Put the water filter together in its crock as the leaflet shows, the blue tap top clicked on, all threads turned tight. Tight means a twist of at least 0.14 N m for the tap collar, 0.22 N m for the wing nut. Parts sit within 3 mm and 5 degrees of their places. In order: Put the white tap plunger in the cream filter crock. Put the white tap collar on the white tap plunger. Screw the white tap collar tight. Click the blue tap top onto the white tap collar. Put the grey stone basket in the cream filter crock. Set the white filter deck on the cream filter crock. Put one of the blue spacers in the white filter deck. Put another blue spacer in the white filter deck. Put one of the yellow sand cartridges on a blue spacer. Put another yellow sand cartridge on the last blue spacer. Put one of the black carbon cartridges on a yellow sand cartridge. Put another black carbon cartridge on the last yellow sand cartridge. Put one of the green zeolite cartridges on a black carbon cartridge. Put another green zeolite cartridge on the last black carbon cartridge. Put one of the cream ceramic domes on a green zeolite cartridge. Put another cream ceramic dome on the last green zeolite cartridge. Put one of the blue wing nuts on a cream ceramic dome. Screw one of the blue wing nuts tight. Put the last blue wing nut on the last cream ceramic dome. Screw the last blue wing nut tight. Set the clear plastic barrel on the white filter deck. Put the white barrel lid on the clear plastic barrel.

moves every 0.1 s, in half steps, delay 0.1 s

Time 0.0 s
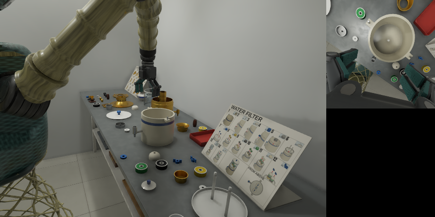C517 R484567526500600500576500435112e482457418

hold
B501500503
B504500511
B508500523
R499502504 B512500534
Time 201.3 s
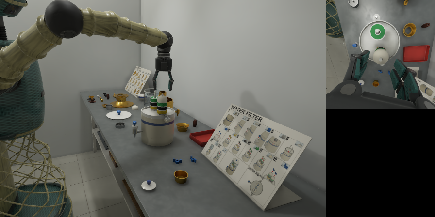C517 R504555524500600500600500509066e421484438

hold
hold
hold
B501500503
B504500513
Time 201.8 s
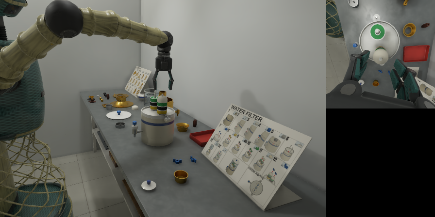C517 R504555524500600500600500509066e422484438

B507500528
R502502507499498502500 B510500541
B514501553
R499498504 B517501562
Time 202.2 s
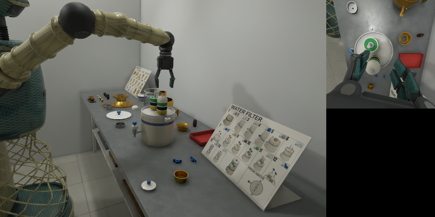C517 R507555546500600500598500519066e436484456

R501500506 B518501568
R499500504 B519501573
B519501573
B519501570
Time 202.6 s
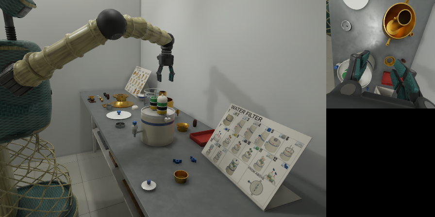C517 R507555595500600500592500539066e456484493

B517501564
B515501556
B512501544
R498498496 B509500530
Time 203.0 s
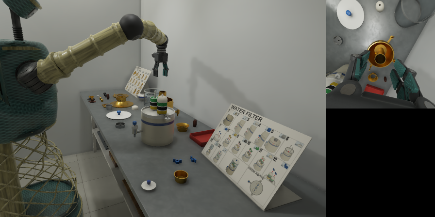C517 R499555637500600499583501555066e466484525

R501496493 B505500516
R504498493
R501498496
hold
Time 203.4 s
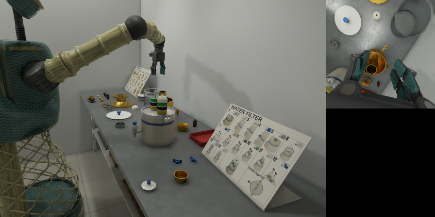C517 R496555645500600500581500558066e468484529

hold
hold
hold
R484510510
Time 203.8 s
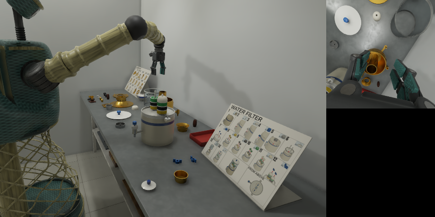C517 R496555645500600500581500558066e468484529

R466526522
R445542535
R434552541e497506534
R429558545e498510543
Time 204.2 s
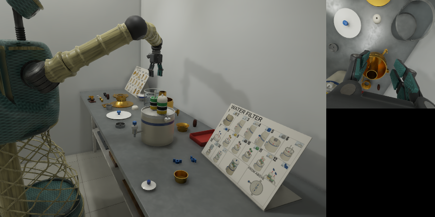C517 R488562650500600500581500558066e467484535

R429562545e497512544
R430562543e496512549
R430564543e495514550
R432566545e494516555
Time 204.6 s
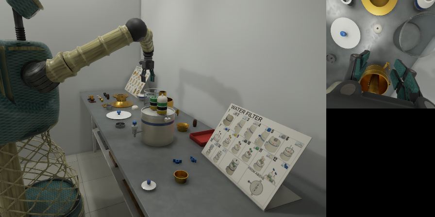C517 R473575660500600499581500558066e466486546

R434570541e494518555
R438572540e494522555
R440576538e492526556
R445580535e492528556
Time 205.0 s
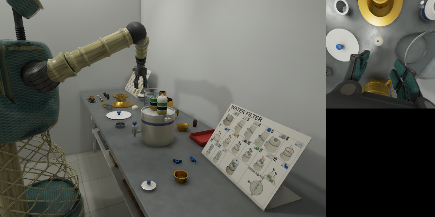C517 R459590669500600499581500558066e464491559

R449584530e494532555
R457588527e495538550
R468584520e497542544
R480570512
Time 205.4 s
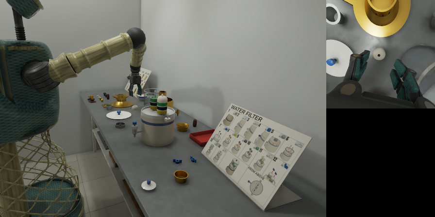C517 R449609675500600499581500559066e463499570

R491548505
R496522502
hold
R500500500
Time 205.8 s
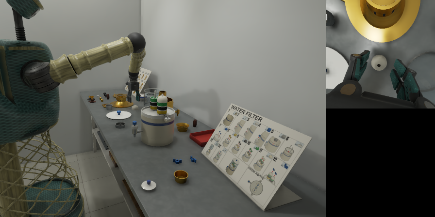C517 R447618676500600500581500559066e463502573

hold
R503502497
R513510485
R520520473
R518536476
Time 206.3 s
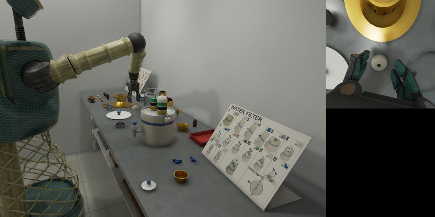C517 R449620674500600500581500558066e464502570

R510550488e510528501
R503554497e508532509
R501544498e505526509
R501522498
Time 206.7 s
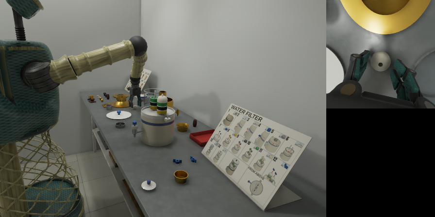C517 R450630672500600499581500559066e466508572

R500506500
hold
R497500500500500500460
R497500500500500500460
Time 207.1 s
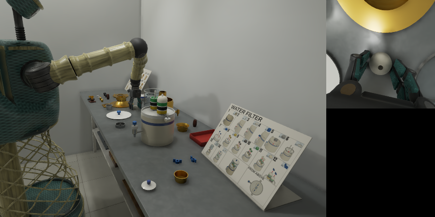C517 R451632671500600500581500559066e466509572

R499500502500500500460
R499498502500500500460
R499498502500500500490
R500498500500500500490
R500500500500500500490
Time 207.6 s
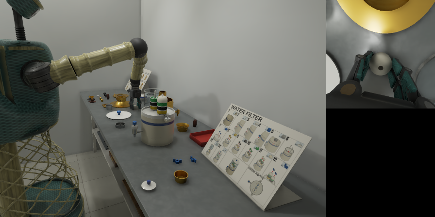C517 R451632672500600500581500559053e466509572

hold
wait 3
R500478500
R497454500
R496424502e495462481
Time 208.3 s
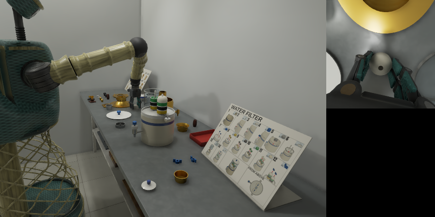C517 R450627672500600500581500558053e465506571

R493408502e494456476
R489400504e490450478
R485400506e487450481
R484400507e484452484
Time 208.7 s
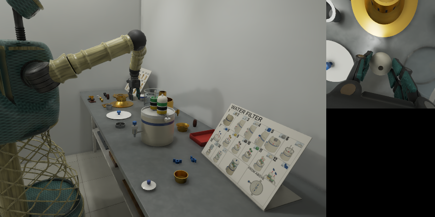C517 R448604673500600500581500558053e463495566

R482402509e483454486
R480400509e482456487
R478402510e481456489
R477402509e479458491
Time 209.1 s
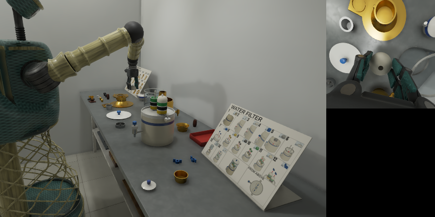C517 R444585675500600500581500558053e459485563

R475404511e478458492
R474402512e475460495
R471404513e476462498
R471414513e476466501
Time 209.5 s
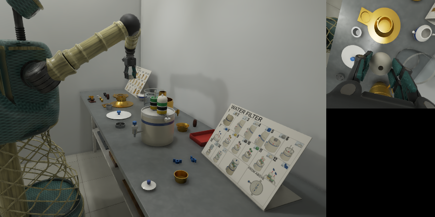C517 R439564677500600500581500558053e454477562

R475432511e479472503
R482462509
R489490507
hold
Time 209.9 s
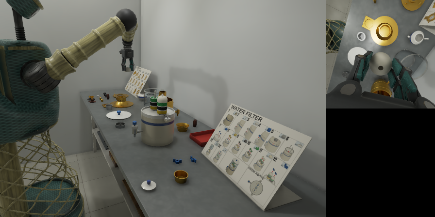C517 R435555679500600500581500558053e451473562

hold
R498500499
hold
hold
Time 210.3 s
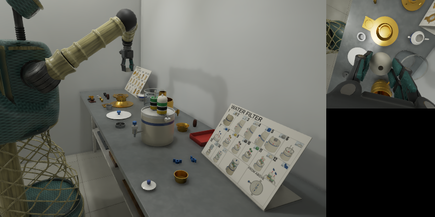C517 R434555679500600500581500558053e451473563

hold
R501498498 B500500498
B500500491
B501500479
B501500467
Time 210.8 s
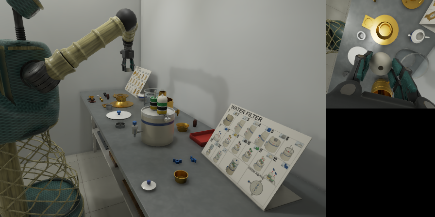C517 R440555673500600500584500555053e452473558

R503500497 B500500457
B500500448
R500498497 B501500440
R501498498 B501500433
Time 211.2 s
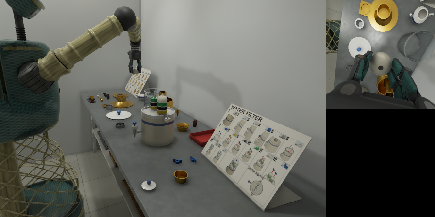C517 R458555653500600500590500543053e453473535

B500500428
B500500424
B501500421
R498498499 B501500420
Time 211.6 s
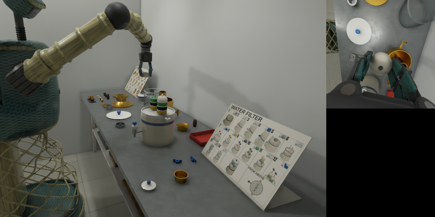C517 R481555610500600500598500518053e448473502

B501500421
R498498499 B500500424
B500500429
B501500436
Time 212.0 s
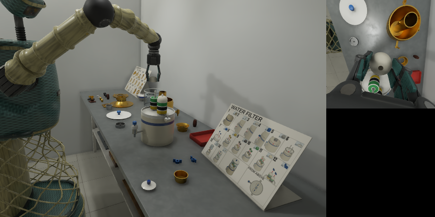C517 R491555573500600500600500499053e435473470

B501500442
R500500503 B500500451
R499498504 B500500460
R499498504498500499500 B500500471
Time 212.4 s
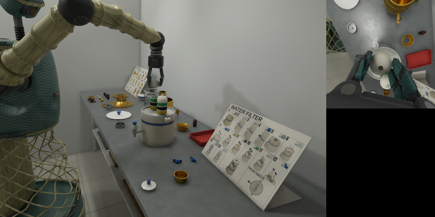C517 R494555545500600500599500484053e423473451

B500500482
R499502504
R499500504
hold
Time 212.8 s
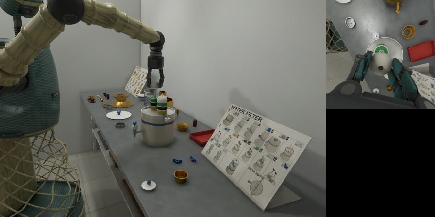C517 R494555539500600500598500480053e420472448

hold
R500498500
hold
hold
hold
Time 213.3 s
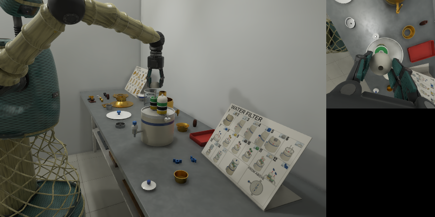C517 R494555540500600500598500480053e420472449

hold
R501508506
R501516511
R500520513
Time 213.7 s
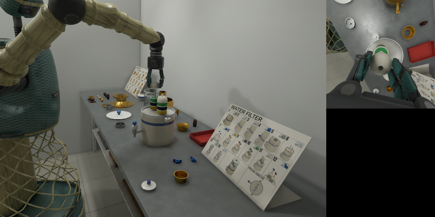C517 R494557541500600500598500480053e421473450

R501518511
R501518506
R500520503
R499530502
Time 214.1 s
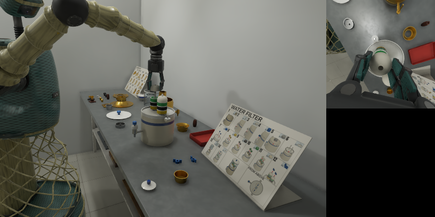C517 R494561542500600499598500480053e422474451

R500538500e511518496
R500542500
R500540500
R499524502
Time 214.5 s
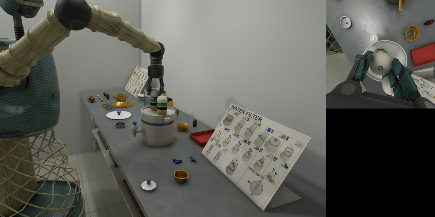C517 R494570542500600500598500481053e424478451

hold
hold
R500502500500500500513
hold
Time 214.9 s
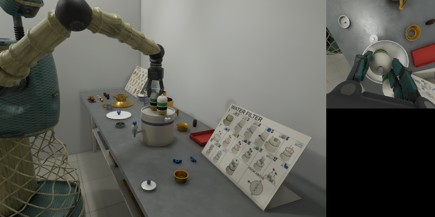C517 R494571542500600500598500481056e424478451

hold
R499498502
R499494502
R499476502
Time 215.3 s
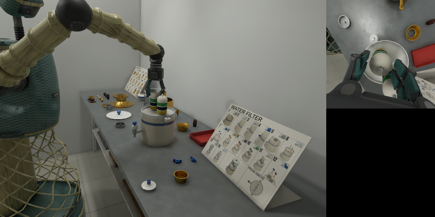C517 R494570542500600500598500481066e424478451

R500452500500500500464
R501426493500498500500e482480490
R504412483500496500500e480480483
R515422460500486500500
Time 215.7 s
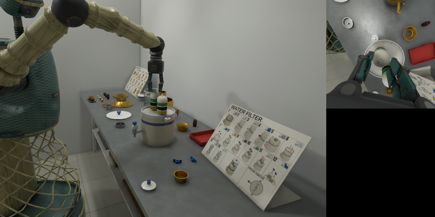C517 R495556540500600500598500482030e421473449

R520444441500474500500
R525472427499466502500
R528490422499464502500e495524449
R527504424500464500500e498532446
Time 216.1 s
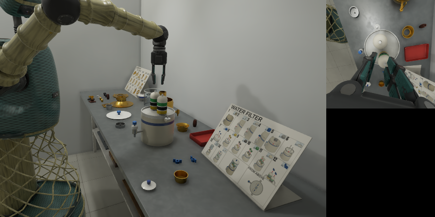C517 R500548526500600500600500505030e418475439

R527512424500464500500e497532451
R526520425500464500500e497534453
R526526428498464499500e497534456
R525534430498464499500e499536457
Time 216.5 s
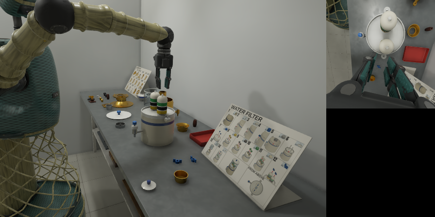C517 R506552510500600500595500532030e417483429

R524536431500464500500e499536460
R523542435500464500500e499538463
R521546437498464499500e500538466
R520552441498464499500e500540469
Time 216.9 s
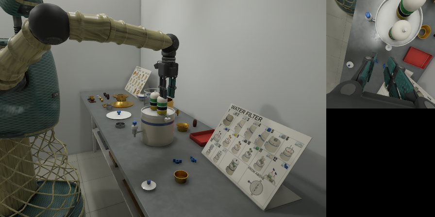C517 R510562495500600500583500556030e417491420

R520554444500464500500e502540470
R518560450500464500500e503540474
R517564452498464499500e503544474
R515568457498464499500
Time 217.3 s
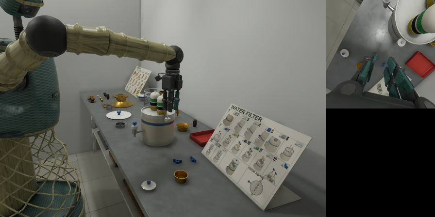C517 R515575483500600500564500577030e418500414

R514568462500464500500
R511572468500464500500
R509576474500464500500
R508578478498464499500e506546487
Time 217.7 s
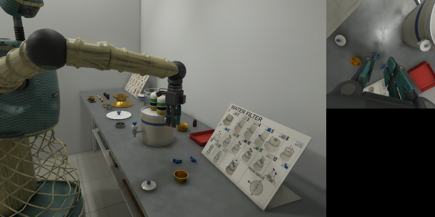C517 R517590476499600500541501591030e419509411

R507582482500466497500e507548488
R503590487501474498500e509546492
R501592493500484500500e513546497
R501578498500492500500
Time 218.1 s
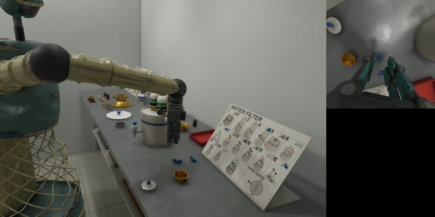C517 R518610473500600500522500598030e422519410

R500554503
R499524502
hold
hold
